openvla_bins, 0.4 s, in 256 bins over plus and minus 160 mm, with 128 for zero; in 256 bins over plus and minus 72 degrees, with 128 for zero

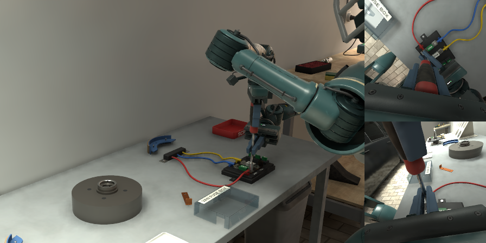R 220 89 1508, -47 53 -71, -88 -17 45, 7. L 226 -1 1483, -3 95 31, 2 -31 95, 29. Base. Camera 652, 2 -95 -31

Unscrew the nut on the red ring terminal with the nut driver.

128 128 128 128 128 128 16 127 129 128 130 62 107 107 128 128 128
